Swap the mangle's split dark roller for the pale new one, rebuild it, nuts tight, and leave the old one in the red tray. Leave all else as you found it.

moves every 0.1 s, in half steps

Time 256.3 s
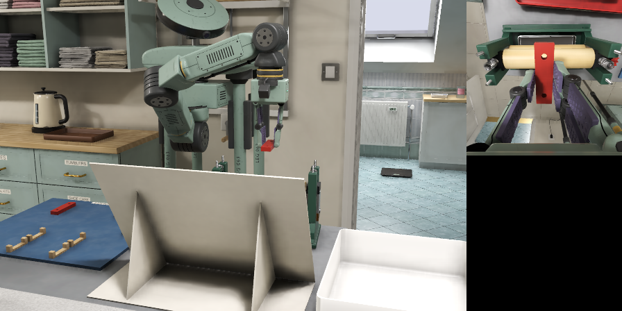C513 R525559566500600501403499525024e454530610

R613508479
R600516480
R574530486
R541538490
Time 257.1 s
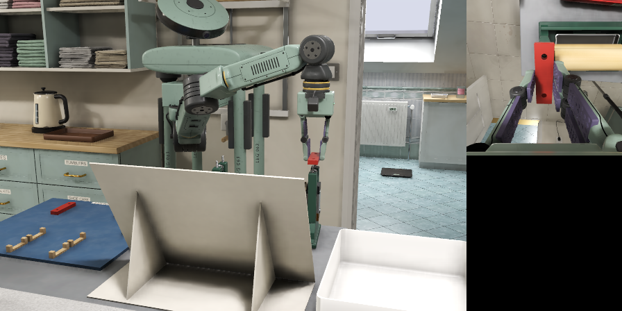C513 R549566561500600500403500525024e478535608

hold
R500502500
R499504502500498500500
R499506502
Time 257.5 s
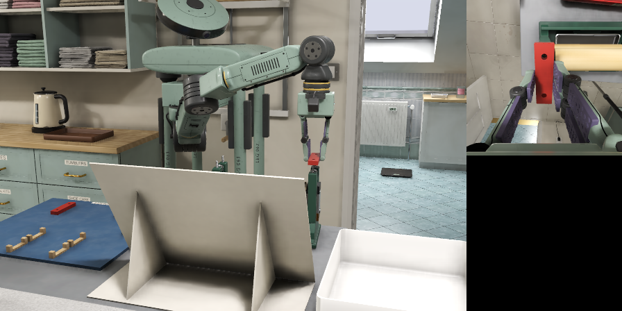C513 R549567562500600500403500524024e477536608

R500508500
R498508499
R498508499
R500508500
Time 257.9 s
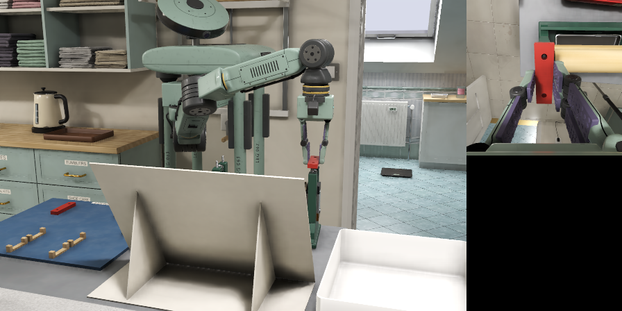C513 R549568561500600500403500524024e476536607

R502510501
R500510500
R500510500
R500508500
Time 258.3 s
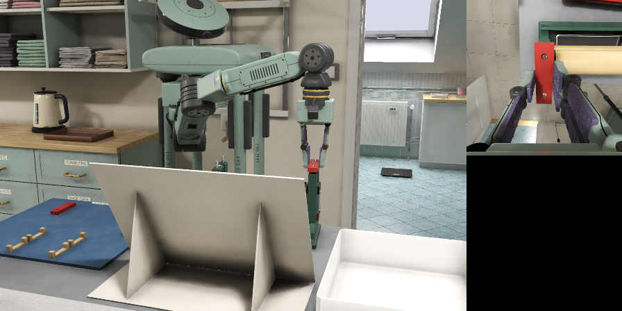C513 R549571561500600500403500524024e475537606

R500508500
hold
hold
R500502500500500500512
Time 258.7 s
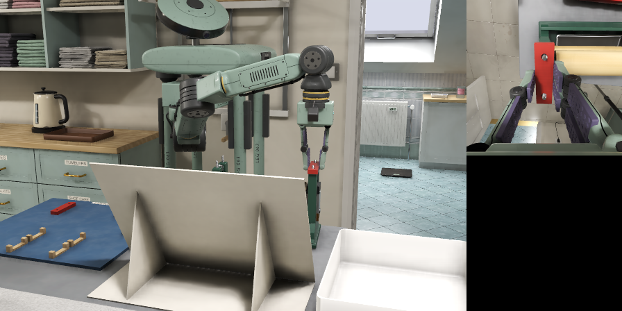C513 R549572561500600500403500524024e475538606

hold
hold
hold
R500498500
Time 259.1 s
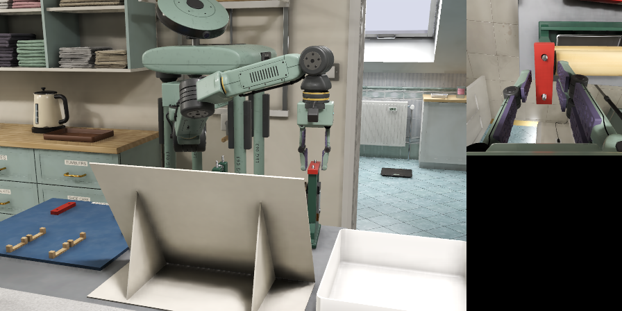C513 R549572561500600500403500524036e475538606

R500484500
R497468501500500500504
R487452506
R468446511
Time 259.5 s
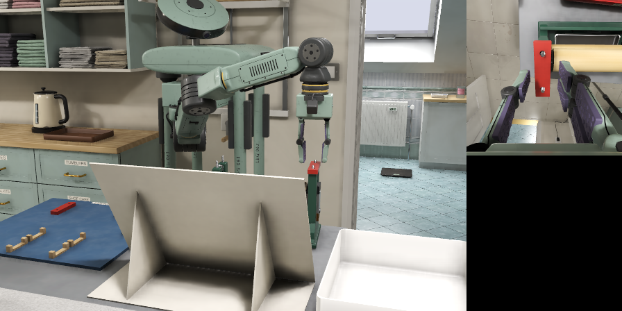C513 R548566562500600500403500524040e476535608

R434454521
R407472531500502500500
R392488533
R385496536502502501500e378494518
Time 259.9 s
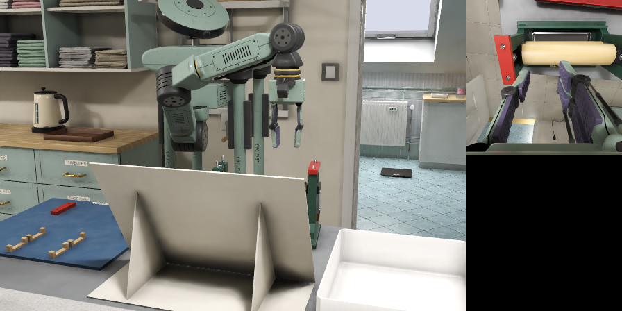C513 R529559568500600499403501525040e455529610

R387498537
R385498536
R384498538502502501500
R387500537
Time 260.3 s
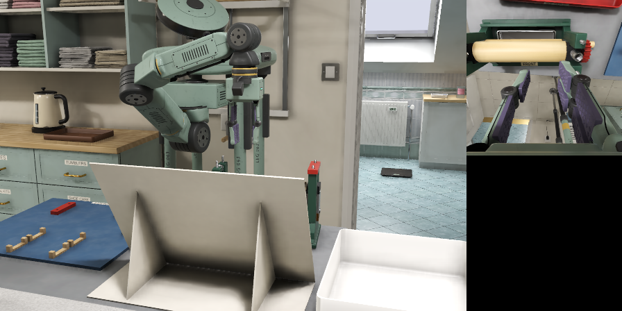C513 R504558576500600498403501526040e429529618

R385500536
R382502537504502500500e407522551
R384508538e410530553
R387514537e417532558
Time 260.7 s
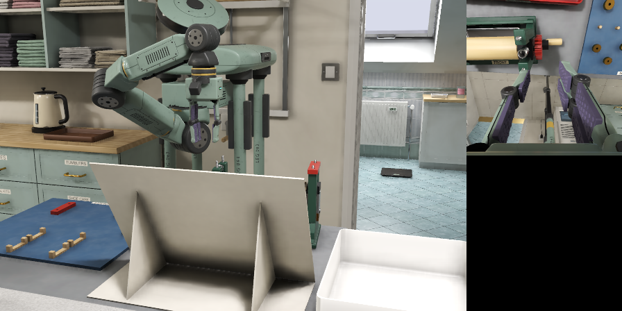C513 R479559584501600499404501527040e408533629

R388524536502502501500e419538561
R389534534e424538569
R388542536e430522591
R393544534e441516595
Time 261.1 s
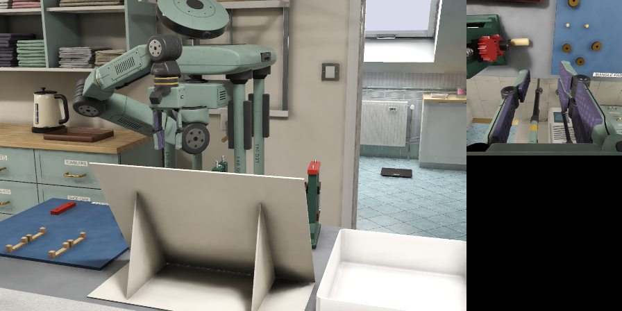C513 R454566591501600499404501528040e391541646

R395544535501502503500e450514600
R393546534e457518600
R394544533502502501500e467512602
R396544534e473522593
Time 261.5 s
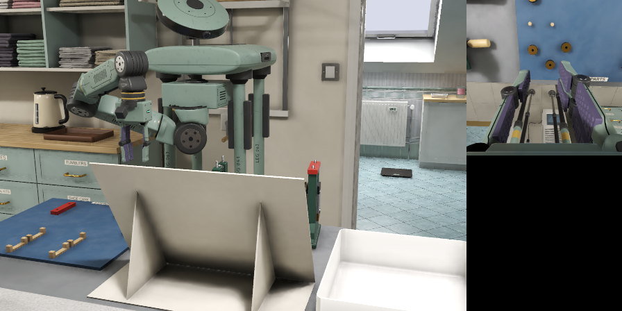C513 R430576599500600500404500529040e381544669

R393544534e480518595
R393544534500502500500e488516591
R395544535e493518582
R393546534e500510579
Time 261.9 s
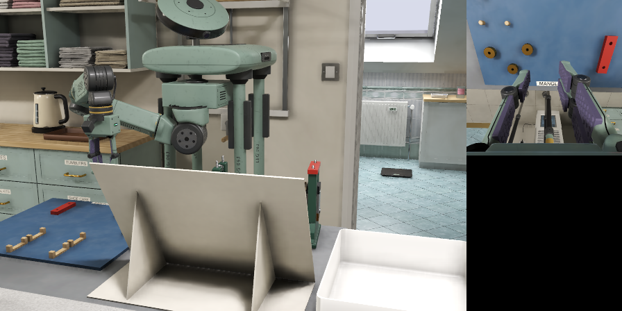C513 R407586606501600500405501530040e377549688

R393546534501502503500e501516568
R395544535
R400548531e502522552
R412552527499502502500e507504544
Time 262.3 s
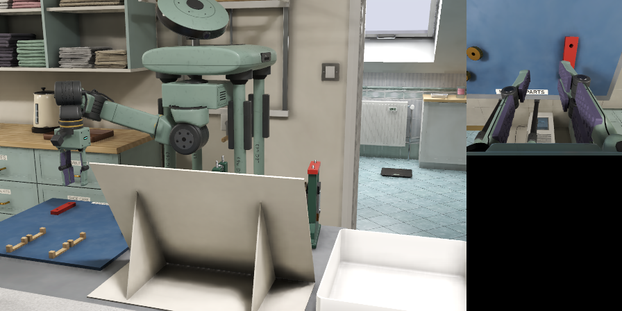C513 R384597614501600500405501531040e377554702

R437552520e503510530
R465546512
R486528503
R497510501
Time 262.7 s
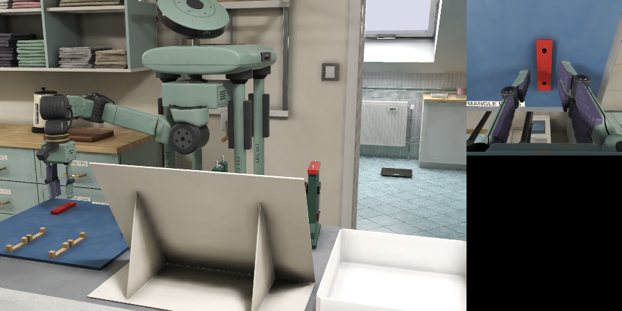C513 R374606617500600500405500531040e377557706

R501500498
hold
hold
hold
R500516500
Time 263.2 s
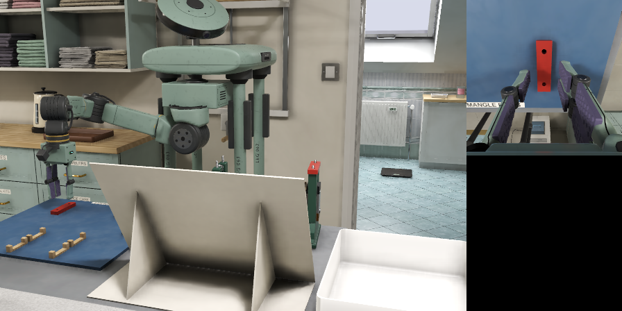C513 R374606617500600500405500531040e377557706

R502532501
R500536500
R500532500
R500522500
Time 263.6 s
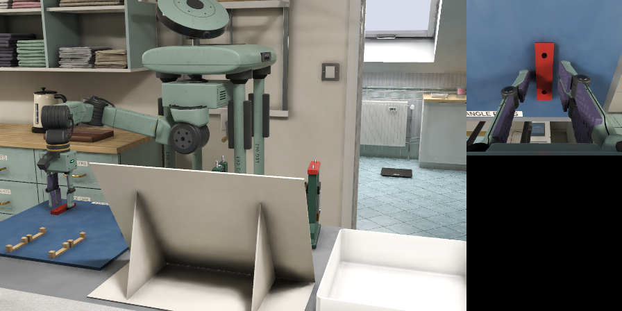C513 R374613617500600500405500531040e376560707

R500512500
hold
R500502500
R500500500500500500480
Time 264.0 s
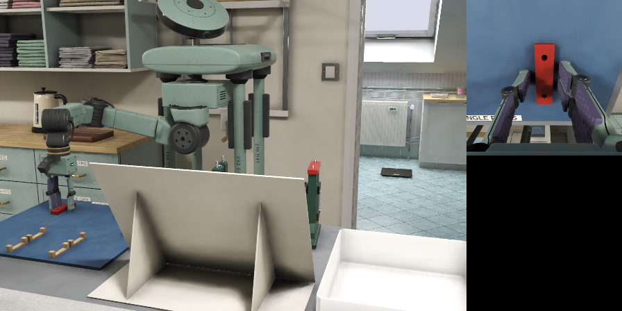C513 R374615617500600500405500531040e376561707

hold
hold
hold
hold
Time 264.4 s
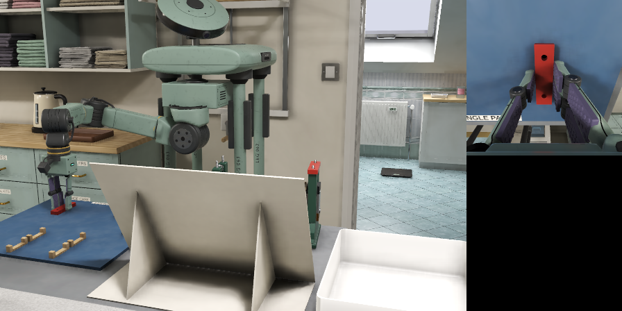C513 R374615617500600500405500531024e376561707

hold
R500500500500500500494
hold
hold
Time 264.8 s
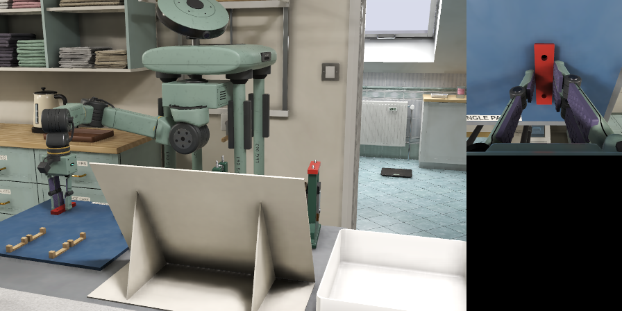C513 R374615617500600500405500531024e376561707

hold
hold
R508470498
R519440495
R544426484500498500500
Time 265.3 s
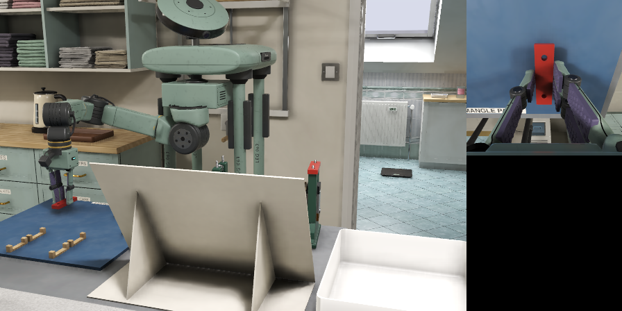C513 R375610616500600500405500531024e377557706

R569426474
R589434467
R598446465501498498500
R600450464
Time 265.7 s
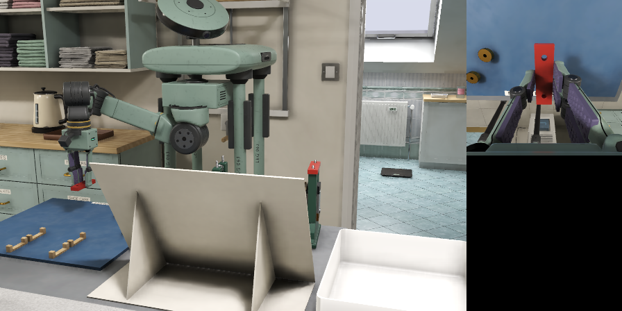C513 R395594610500600500405500530024e378547697

R601452463501498498500
R604452462
R604452462500498500500e510476425
R603450464e510488417
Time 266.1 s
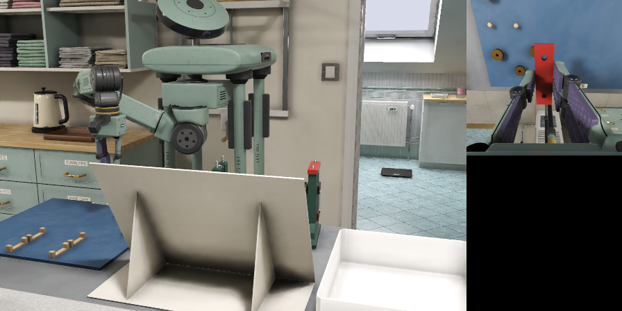C513 R417583602499600500404499529024e381539683

R601452463499498497500e520476419
R601452463e523482411
R603450464500498500500e530484406
R603452464500496500500e540480405
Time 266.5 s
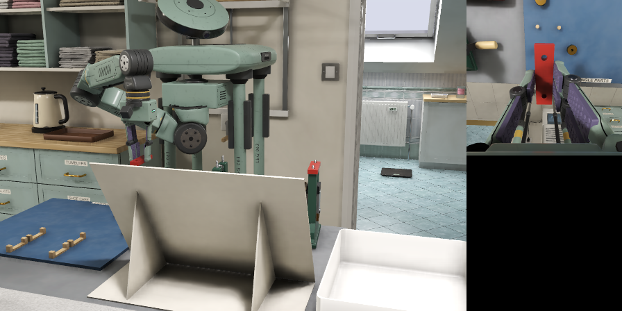C513 R440573594500600500404500528024e387535663

R603452464e545486406
R601454463e554480413
R602456461498498499500e561488409
R604464462e568490413
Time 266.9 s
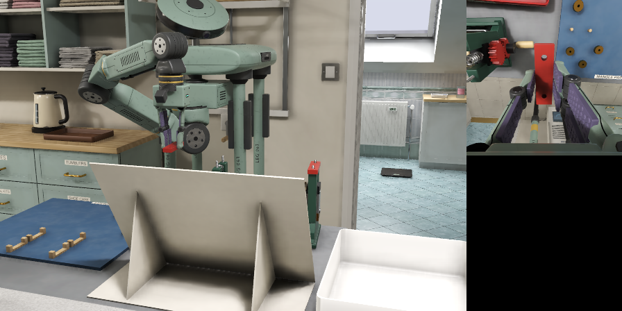C513 R463562586500600500403500526024e399531642

R606474463500498500500e573496416
R603492464e572508417
R598510465498498499500e569508431
R569530474
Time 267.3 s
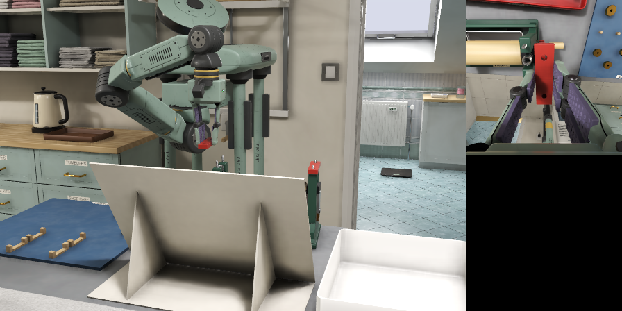C513 R486560578500600501403499524024e416531625

R539540486
R512528495
R501510498
hold
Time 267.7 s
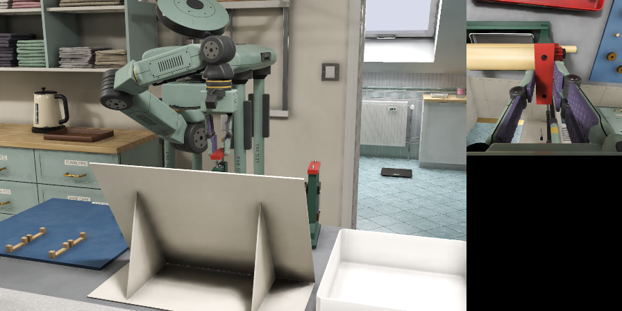C513 R491566576500600500403500524024e418533622

hold
hold
R498502499
R498504499
R498508499
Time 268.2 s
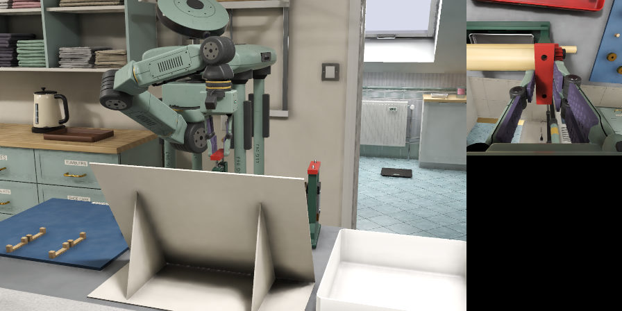C513 R491566576500600500403500524024e418533622

R500510500
R500510500
R500508500
R500508500
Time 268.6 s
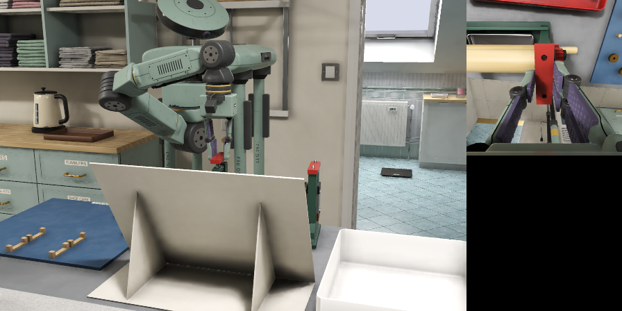C513 R491569576500600500403500524024e417534622

R500510500
R500510500
R500508500
R500508500
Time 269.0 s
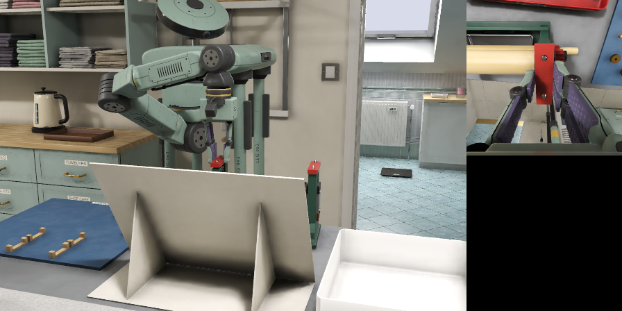C513 R491571576500600500403500524024e417535621

R500508500
hold
hold
R500502500500500500512
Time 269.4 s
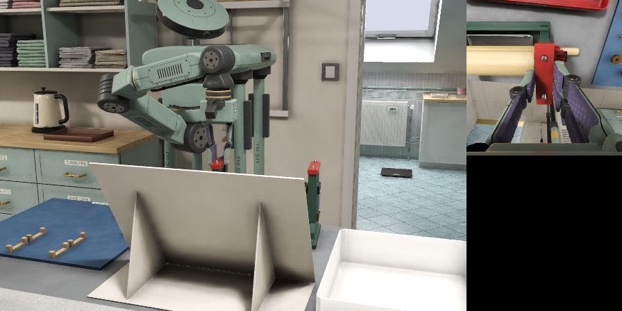C513 R491572576500600500403500524024e416535621

hold
hold
hold
hold
